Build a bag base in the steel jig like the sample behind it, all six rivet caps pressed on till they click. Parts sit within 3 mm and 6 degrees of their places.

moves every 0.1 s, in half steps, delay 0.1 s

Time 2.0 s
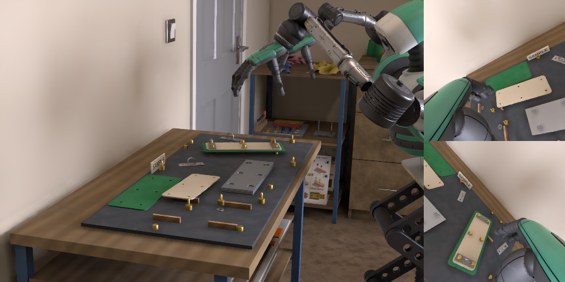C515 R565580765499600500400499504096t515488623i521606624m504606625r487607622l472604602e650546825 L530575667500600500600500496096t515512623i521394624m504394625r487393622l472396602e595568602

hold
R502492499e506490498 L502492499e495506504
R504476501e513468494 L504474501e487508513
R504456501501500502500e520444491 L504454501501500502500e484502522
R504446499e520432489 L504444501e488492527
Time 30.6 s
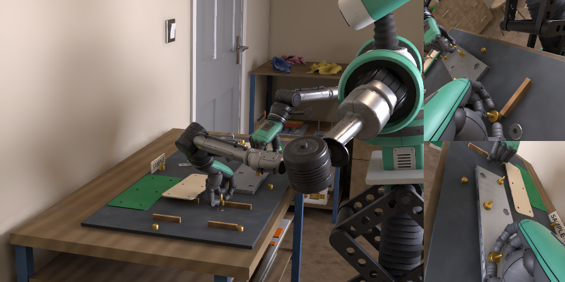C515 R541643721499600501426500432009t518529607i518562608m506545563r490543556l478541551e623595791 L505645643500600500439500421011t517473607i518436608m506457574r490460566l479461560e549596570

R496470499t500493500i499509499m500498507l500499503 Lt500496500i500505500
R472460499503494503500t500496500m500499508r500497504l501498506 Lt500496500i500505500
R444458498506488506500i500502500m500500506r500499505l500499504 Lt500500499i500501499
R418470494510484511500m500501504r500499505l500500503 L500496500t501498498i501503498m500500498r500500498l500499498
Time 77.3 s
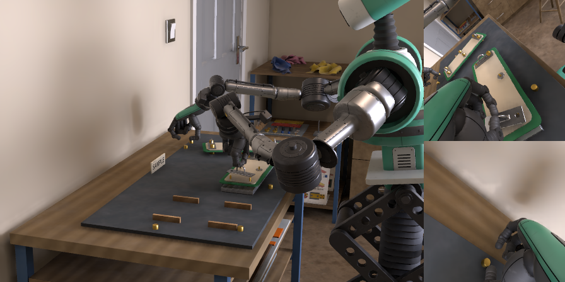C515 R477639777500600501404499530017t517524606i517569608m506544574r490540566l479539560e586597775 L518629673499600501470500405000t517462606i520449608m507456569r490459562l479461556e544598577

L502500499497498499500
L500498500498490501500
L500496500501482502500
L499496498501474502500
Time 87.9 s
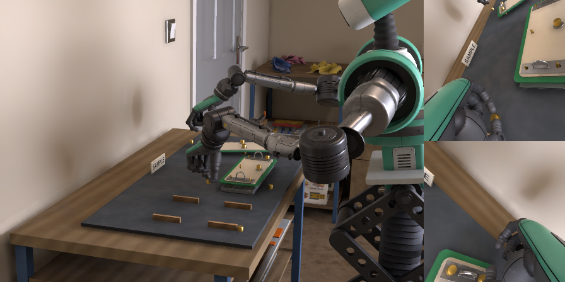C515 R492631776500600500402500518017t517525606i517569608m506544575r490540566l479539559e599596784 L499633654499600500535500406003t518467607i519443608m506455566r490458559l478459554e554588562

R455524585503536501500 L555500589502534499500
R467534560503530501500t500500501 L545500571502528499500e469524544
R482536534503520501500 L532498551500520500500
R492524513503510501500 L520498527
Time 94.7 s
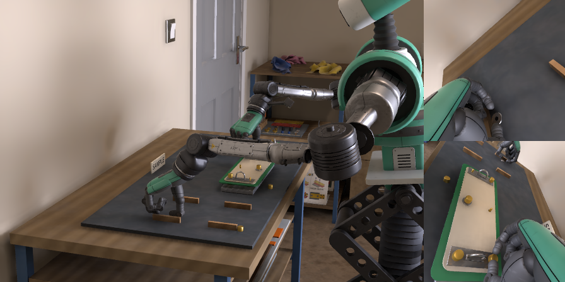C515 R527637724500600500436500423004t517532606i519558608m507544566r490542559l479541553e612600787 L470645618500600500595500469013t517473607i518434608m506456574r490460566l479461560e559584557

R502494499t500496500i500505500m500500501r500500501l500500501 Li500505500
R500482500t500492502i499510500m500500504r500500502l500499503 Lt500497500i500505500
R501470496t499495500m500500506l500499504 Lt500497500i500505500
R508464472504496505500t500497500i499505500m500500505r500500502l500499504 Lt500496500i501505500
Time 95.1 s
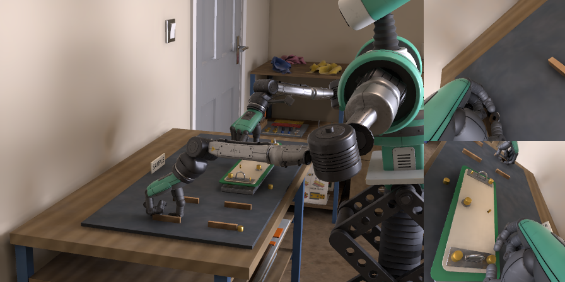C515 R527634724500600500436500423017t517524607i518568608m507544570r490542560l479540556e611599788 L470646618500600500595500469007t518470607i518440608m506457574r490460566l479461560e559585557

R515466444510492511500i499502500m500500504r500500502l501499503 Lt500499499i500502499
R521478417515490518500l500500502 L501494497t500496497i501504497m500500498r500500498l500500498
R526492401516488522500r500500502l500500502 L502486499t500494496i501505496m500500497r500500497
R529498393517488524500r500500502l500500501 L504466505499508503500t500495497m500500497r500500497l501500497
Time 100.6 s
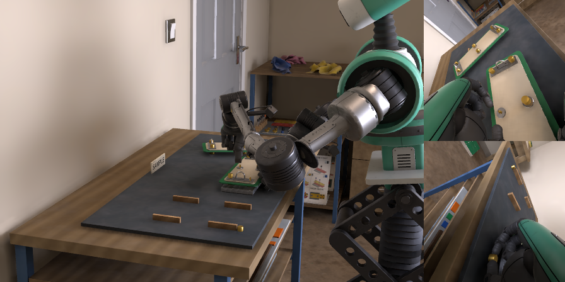C515 R539645676458588522454500411003t518532607i519557609m507544574r490540566l479539559e595616766 L519630694499600500491500400017t517475607i517430607m506456572r490459563l478460556e537602591

R500468500 L496492394499486498500r500500502l500500502
R497454503500504500500i501494497m500500497r500500497l501501497e479486501 L496496394499486498500
R487452517500514500500t499502499i500496498m500500497r500500497 L496500394500486500500r500501501
R473458532500526500500t499501499m500500497r500500497l500500498 L496500394500484500500l501500501
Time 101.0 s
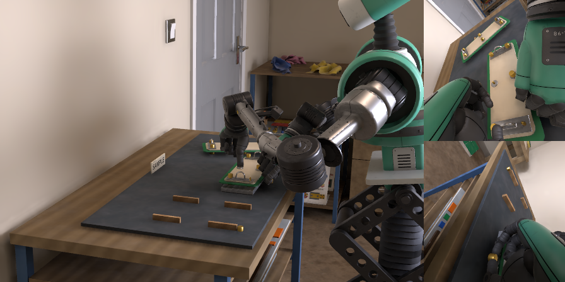C515 R538638676458588523452500412002t519533606i519557608m507544570r490540562l479540556e591614766 L518628669499600500503500400017t517476607i517430607m506456574r490459566l478460558e551591566

R464470544500532500500m500500497r500501498l500500498 L496500394499484498500
R457484548500532500500i501496498l500501499 L496500394499484498500
R455494553500532500500 L493500393498486501500l500501501
R455498553500530500500 L493500393498486501500
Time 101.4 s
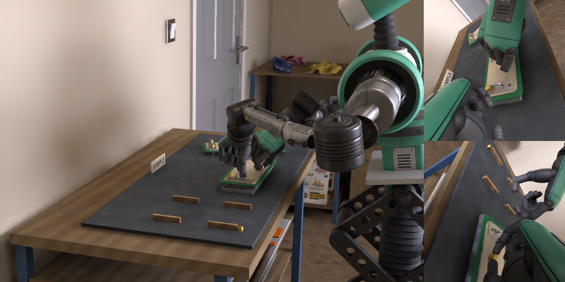C515 R532633684463588530436500423002t518533606i518557608m507544567r491541560l479540554e590613766 L518628649499600501513501401017t517476607i517430607m506456574r490460566l479460559e563576554

R455500555500530500500 L495500392499484498500e568386483
R457498553501530502500 L495500392499484498500e569408492
R463498542501526502500 L493502393500484500500
R472500530502518499500 L496508394500486500500
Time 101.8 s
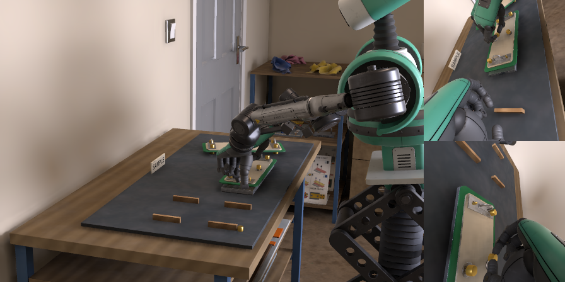C515 R521633697472588538419499441002t518533606i519557608m507544567r491541560l479541554e590612767 L516628624499600500525501403017t517476607i517430607m506456574r490460566l478461560e581549549

R486500515502510499500 L495522396500486500500
R496498506 L496536406499486498500
L497544435497488499500
L499544466498490501500
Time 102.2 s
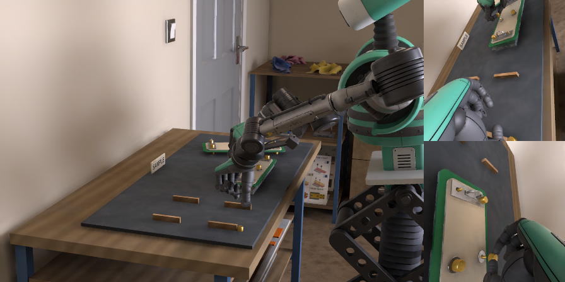C515 R519633700475588540416500446002t518533606i519557608m507544567r491541560l479541554e590612766 L515633606499600501534501406017t517476607i517430607m506456574r490460566l478461560e587546549

L502530487
hold
hold
hold
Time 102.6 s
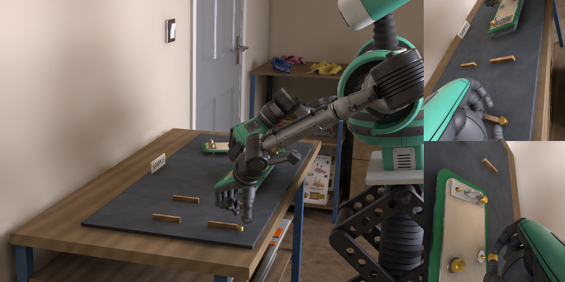C515 R519632700474588540416500446002t518533606i519557608m507544567r491541560l479541554e590612766 L515639601499600500538500408017t517476607i517430607m506456574r490460566l478461560e587547548

R502506499
R502510499
R501512502
R499512503
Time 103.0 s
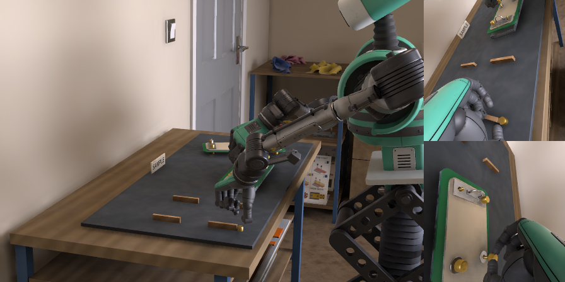C515 R519634700474588540416500446002t518533606i519557608m507544567r491541560l479541554e590612767 L515639601499600500538500408017t517476607i517430607m506456574r490460566l478461560e587547548

R500510500
R502508499
hold
hold
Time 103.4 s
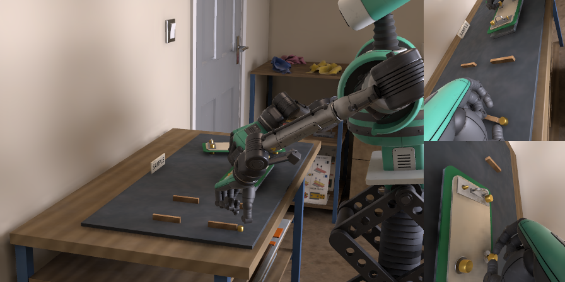C515 R519636700474588540416500446002t518533606i519557608m507544567r491541560l479541554e591613767 L515639601499600500538500408017t517476607i517430607m506456574r490460566l478461560e587547548

hold
hold
hold
hold
R500500500t500501500i500498499 L500514500t501495500i501505500
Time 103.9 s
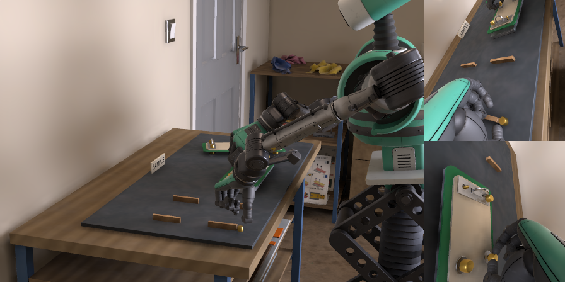C515 R519636700474588540416500446002t518533606i519557608m507544567r491541560l479541554e591613767 L515639601499600500538500408017t517476607i517430607m506456574r490460566l478461560e587547548

R500502500t500501500i500499500 L501530502
Rt500499500i500501500 L501534502i501505500
Rt500498500i500502500 L500526500i500505500
R500496500t500497500i500503500 L500514500t500499500i500505500
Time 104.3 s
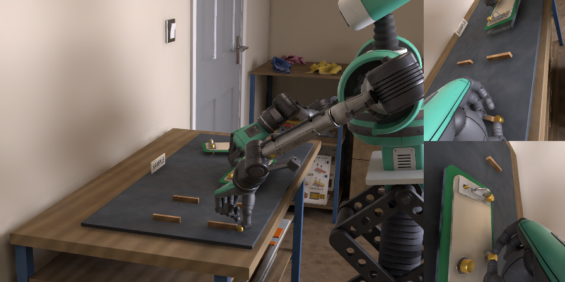C515 R519636700474588540416500446003t518533606i518558609m507544567r491541560l479541554e591613767 L515644601499600500538500408010t518471607i518436608m506456574r490460566l478461560e584550548

R500492500t500497500i500503500 L502504499t500498500i500505500
R500482500t499496500i499506500m500500503r500500502l500500502 Lt500497500i501505500
R500470500t499498500i499505499m500500505 Lt500496500i501505500
R500464500m500500505l500500503e486486503 Lt500496500i501505500
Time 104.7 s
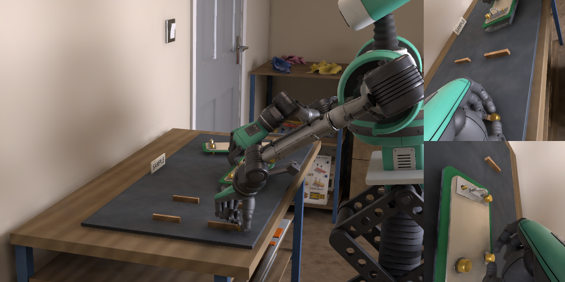C515 R519634700474588540416500446010t518528606i518563608m507544569r491541561l479541555e590612766 L515645601499600500538500408004t518468607i518442608m506456574r490460566l478461560e584550548

R502464499m499500504r499500502e486484503 L500498500t500500499i500501499
R500468500e487488500 L500494500t500498498i500502498m500500499r500499499l501500499
R500476500r500500502l500499501 L501486502t501495497i501505497m500500497r500500497l501500497
Rm500500501r500500502 L501468508500504500500
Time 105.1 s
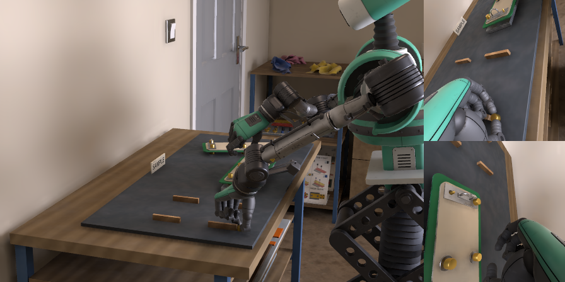C515 R519627700474588540416500446012t517528606i517566608m506543573r490541563l478541557e587610767 L515645601499600500538500408003t517467606i519443608m506456574r490460565l479461559e585549548

R500496500r500500502l500499501 L503450520500506500500t500498498i500503498m500500497r500500497l501500497
L507444546500510500500t500500499i500502499m500500497r500500497l501500497
Rr500499501l500500501 L510450573500512500500m500500497r500500497
Rl501500501 L512466593499512498500m500500497r500499498l500499498
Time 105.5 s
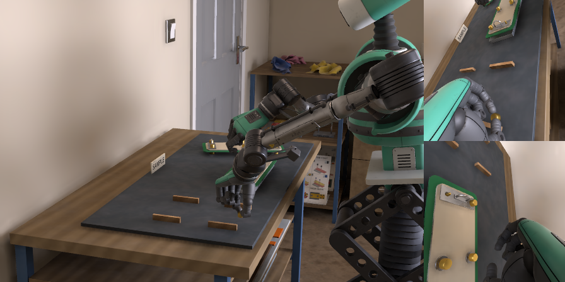C515 R519626700474588540416500446012t517528606i517566608m506543574r490541565l478540559e587610766 L516635608499600500533500406003t518467606i518442608m506456570r490460561l479461555e586547548

L514480599499512498500t500498499i501504498
L515492602502512499500
L515496602503512501500
L515498602502512499500
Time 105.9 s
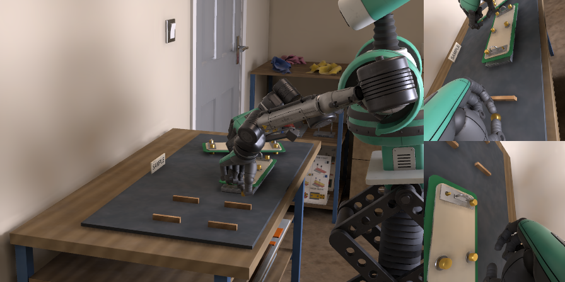C515 R519626700474588540416500446012t517528606i517566608m506543574r490540566l479540559e587610766 L519631626500600500526500403003t518467606i519443608m506456567r490459560l479460554e579551549

L514500603500512500500r499499499
L514500603500512500500
L515500602501512502500
L515500602501512502500
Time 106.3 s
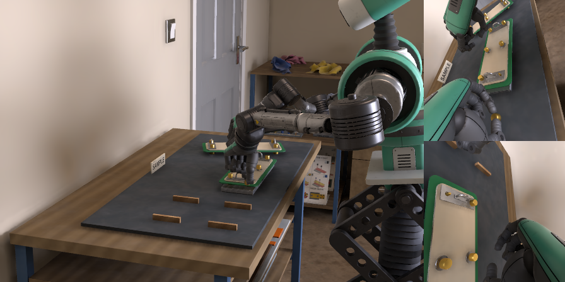C515 R519626700474588540416500446012t517528606i517566608m506543574r490540566l479540559e587610766 L522631647500600500517500401003t518467607i519443608m506456567r490459559l479460554e566572552

L515504601500510500500
L513506582502508499500
L509508558503508501500
L506506530
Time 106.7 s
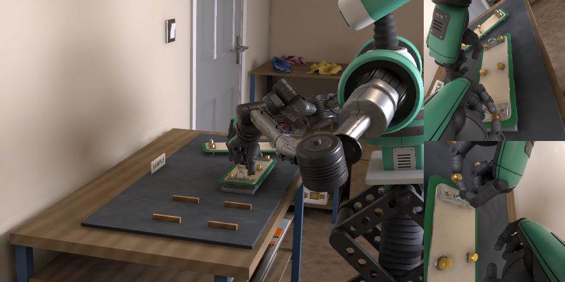C515 R519626700475588540416500446012t517528606i517566608m506543574r490540566l479540559e587610766 L525632667500600500510500400003t518467607i519443608m506456567r490459559l479460554e554594565

R502498499
L500500500500500500500
hold
hold
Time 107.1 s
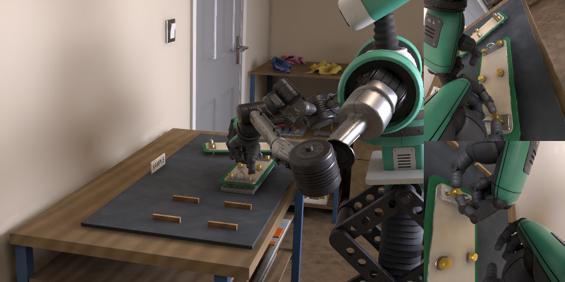C515 R519626700474588540416500446012t517528606i517566608m506543574r490540566l479540559e587610766 L525633671499600500508501400003t518467607i519443608m506456567r490459559l479460554e552597568

hold
hold
L501500497
hold
hold
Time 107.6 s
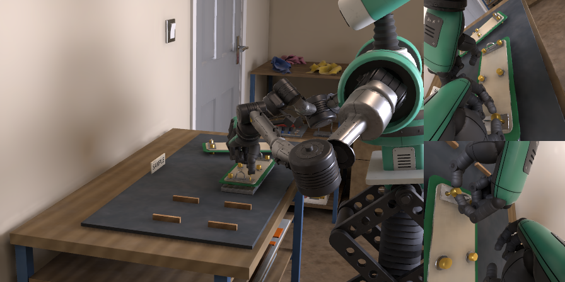C515 R519626700474588540416500446012t517528606i517566608m506543574r490540566l479540559e587610766 L525633671499600500508500400003t518467607i519443608m506456567r490459559l479460554e552596568

hold
L499506498
L499510498
L499512498
L498510501
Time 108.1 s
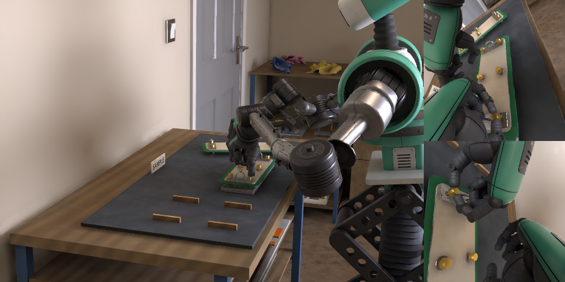C515 R519626700474588540416500446012t517528606i517566608m506543574r490540566l479540559e587610766 L525634671499600500508500400003t518467607i519443608m506456567r490459559l479460554e552597567

L499510503
L501508502
hold
hold
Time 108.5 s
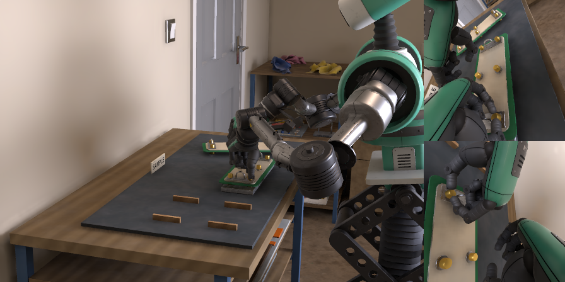C515 R519626700474588540416500446012t517528606i517566608m506543574r490540566l479540559e587610766 L525636671499600500507501400002t518467607i519443608m506456567r490459559l479460554e553597568

hold
R502502499485500492500t500505500i500495500 Lt500499499i500502499
R502508499471500482500 L500502500t500500499i500501500
R501516502458500474500i500495500 Lt500501500i500499500
